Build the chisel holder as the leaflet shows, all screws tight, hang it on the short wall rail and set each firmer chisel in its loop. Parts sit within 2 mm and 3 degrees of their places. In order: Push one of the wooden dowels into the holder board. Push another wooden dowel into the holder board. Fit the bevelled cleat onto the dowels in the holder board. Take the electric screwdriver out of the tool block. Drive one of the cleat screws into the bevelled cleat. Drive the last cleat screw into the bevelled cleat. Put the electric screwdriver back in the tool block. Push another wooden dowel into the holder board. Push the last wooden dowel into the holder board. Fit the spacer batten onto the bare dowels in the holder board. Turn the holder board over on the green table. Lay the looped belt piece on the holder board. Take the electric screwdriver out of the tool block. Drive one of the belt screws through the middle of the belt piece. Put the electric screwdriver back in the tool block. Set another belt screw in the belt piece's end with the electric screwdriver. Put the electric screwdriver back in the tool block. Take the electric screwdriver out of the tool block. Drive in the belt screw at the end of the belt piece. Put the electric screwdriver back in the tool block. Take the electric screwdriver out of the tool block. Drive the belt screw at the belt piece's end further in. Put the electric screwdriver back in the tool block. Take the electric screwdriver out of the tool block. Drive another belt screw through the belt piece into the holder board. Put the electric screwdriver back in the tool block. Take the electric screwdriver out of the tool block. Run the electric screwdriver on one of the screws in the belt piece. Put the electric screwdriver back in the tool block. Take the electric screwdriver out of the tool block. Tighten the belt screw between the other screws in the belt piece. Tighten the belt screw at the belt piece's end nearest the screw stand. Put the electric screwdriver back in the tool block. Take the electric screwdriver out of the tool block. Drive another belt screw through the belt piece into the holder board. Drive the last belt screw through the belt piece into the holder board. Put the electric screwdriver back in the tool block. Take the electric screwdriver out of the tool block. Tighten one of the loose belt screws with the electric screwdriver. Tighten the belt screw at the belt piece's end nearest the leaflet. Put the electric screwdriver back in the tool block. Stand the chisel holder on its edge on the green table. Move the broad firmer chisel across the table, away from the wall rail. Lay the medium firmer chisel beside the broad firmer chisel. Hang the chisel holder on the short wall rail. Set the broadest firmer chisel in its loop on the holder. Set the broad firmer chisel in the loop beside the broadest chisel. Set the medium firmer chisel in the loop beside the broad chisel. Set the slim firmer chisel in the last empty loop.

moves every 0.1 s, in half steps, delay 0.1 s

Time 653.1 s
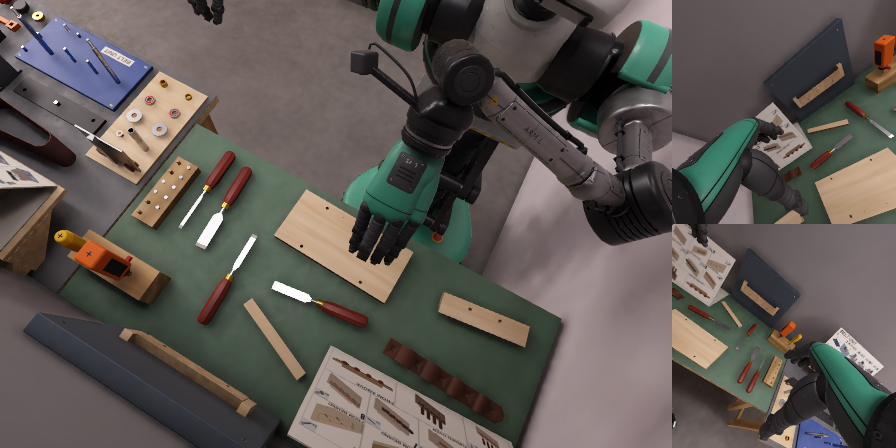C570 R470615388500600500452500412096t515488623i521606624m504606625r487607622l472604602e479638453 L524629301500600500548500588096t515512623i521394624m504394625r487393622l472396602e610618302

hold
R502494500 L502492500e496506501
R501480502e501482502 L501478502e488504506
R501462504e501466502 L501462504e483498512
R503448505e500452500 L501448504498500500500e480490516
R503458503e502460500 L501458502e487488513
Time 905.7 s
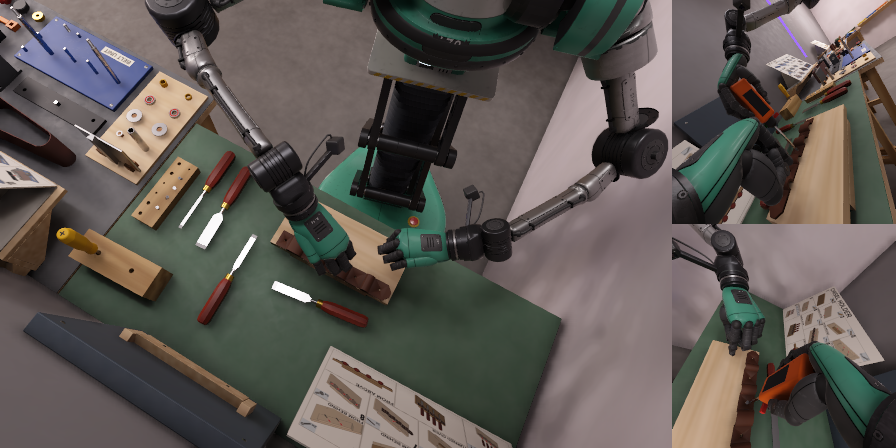C570 R510677301507600499565495424036t516518624i524568626m506569625r489566621l472565610e445629390 L539699307450587499587550501000t521456581i518454624m506456574r490460566l478461560e654664349

hold
R501500502
R501494502
hold
hold
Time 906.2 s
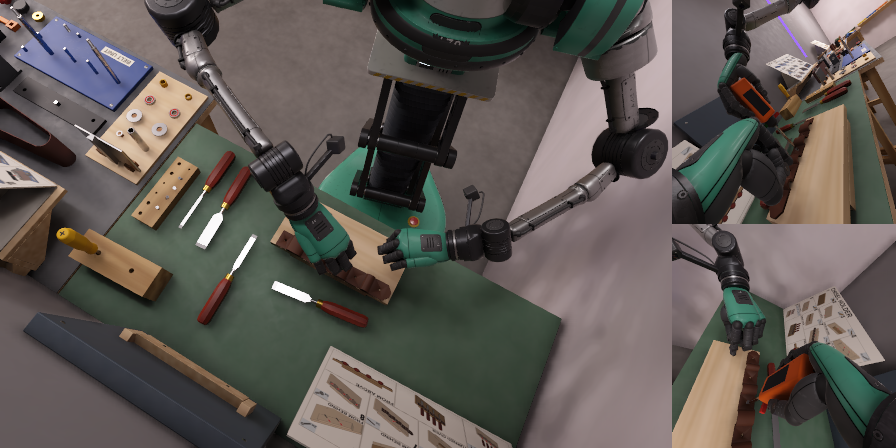C570 R510677302506600499565495424036t516518624i524568626m506569625r489567621l472565610e445629390 L539699307450587499587550501000t521456581i518454624m506456574r490460566l478461560e654664349

hold
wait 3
R503496503
R505496503
hold
hold
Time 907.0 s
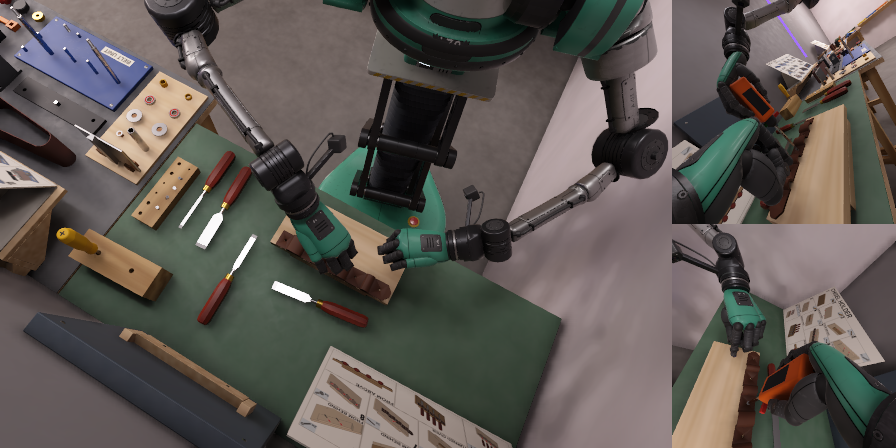C570 R511677302507600499565495424036t516518624i524568626m506569625r489567621l472565610e445629390 L539699307450587499587550501000t521456581i518454624m506456574r490460566l478461560e654664349

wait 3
R500500500
R500502500
R500502502t503541485m499485494
R500502502
hold
R502502500
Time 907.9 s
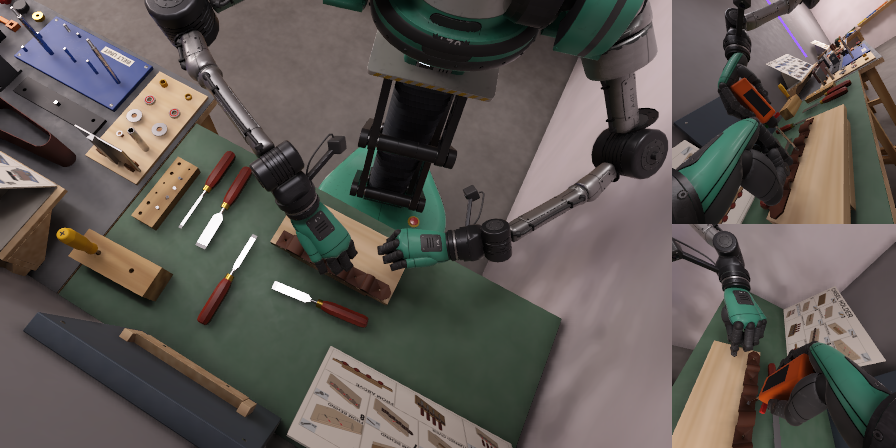C570 R511678302507600499565495424036t516518624i524568626m505569625r489566621l472565610e445629390 L539699307450587499587550501000t521456581i518454624m506456574r490460566l478461560e654664349

hold
hold
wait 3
R500504502
R500508502
R500512500
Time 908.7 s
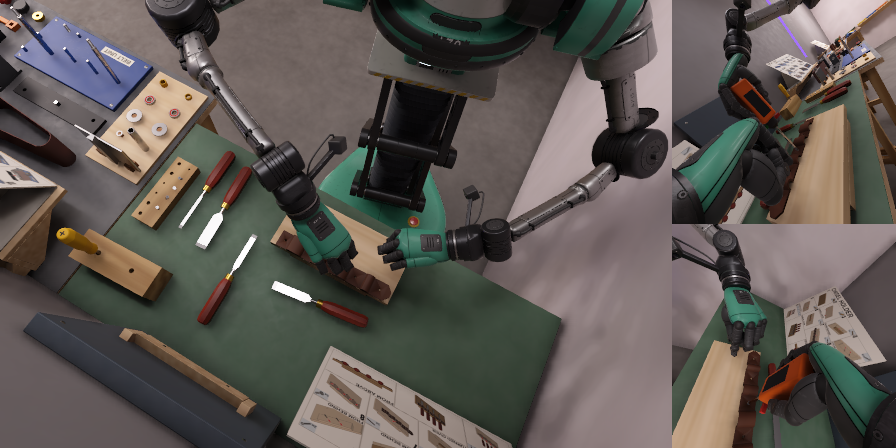C570 R511678302506600499565495424036t516518624i524568626m505569625r489566621l472565610e445629390 L539699307450587499587550501000t521456581i518454624m506456574r490460566l478461560e654664349

R500516500
R498518500
R498522501
R498526501
R498528501t504542484i496477491m499487495r499496499
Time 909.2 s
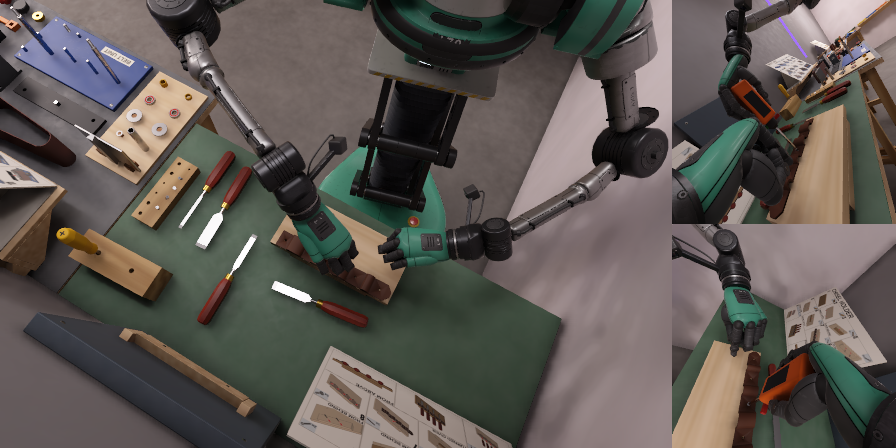C570 R512678302507600499565495424036t515518624i524568626m505569625r489567621l472565610e445629390 L539699308450587499587550501000t521456581i518454624m506456574r490460566l478461560e654664349

R498532501
R496534501
R496534501
hold
hold
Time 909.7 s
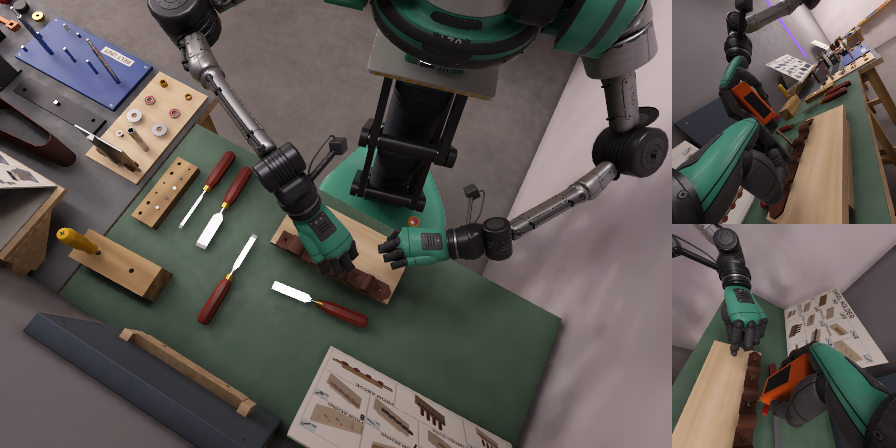C570 R512679302507600499566495425036t513518624i522568625m504570625r487567621l472565610e446630390 L539699308450587499587550501000t521456581i518454624m506456574r490460566l478461560e654664349

hold
hold
hold
hold
hold
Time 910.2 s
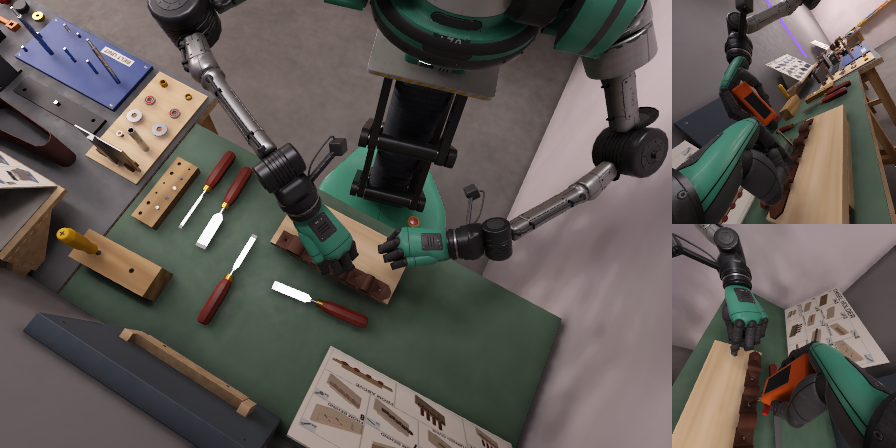C570 R512679302507600499566495425036t512518623i522568625m504570625r487568621l472565610e446630390 L539699308450587499587550501000t521456581i518454624m506456574r490460566l478461560e654664349

hold
hold
hold
hold
R494526501502502500500
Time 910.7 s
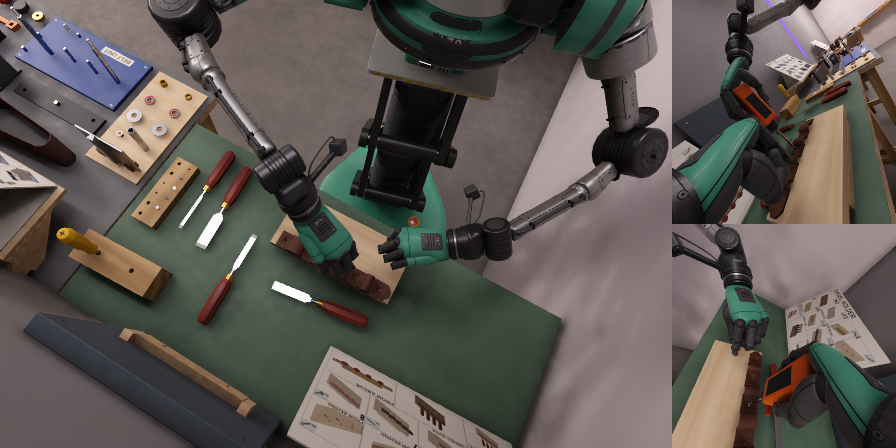C570 R512680302507600499566495425035t508519623i522567625m505571625r487570622l472565610e446630390 L539699308450587499587550501000t521456581i518454624m506456574r490460566l478461560e654664349

hold
Rt513541486r501494498
R496522501
R494514501
R494506501
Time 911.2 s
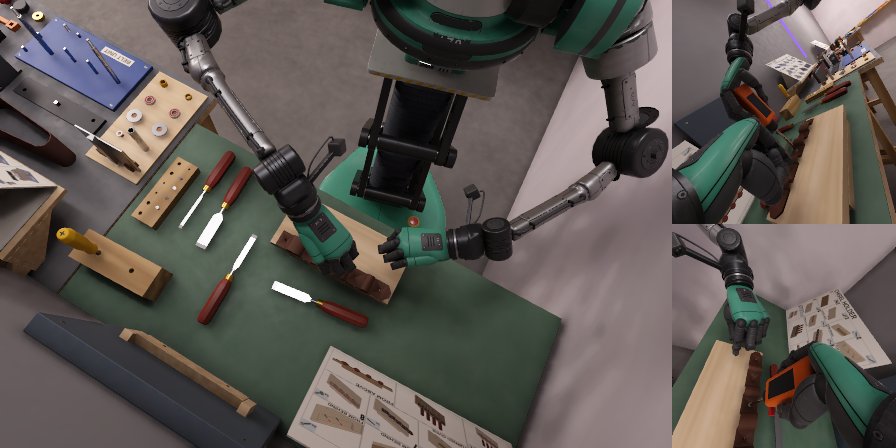C570 R512680302507600499567495426034t502519622i522566625m505572625r487570622l472565610e446630390 L539699308450587499587550501000t521456581i518454624m506456574r490460566l478461560e654664349

R494496501
R496486501
R498468500
R500456500t511541486
R502466500
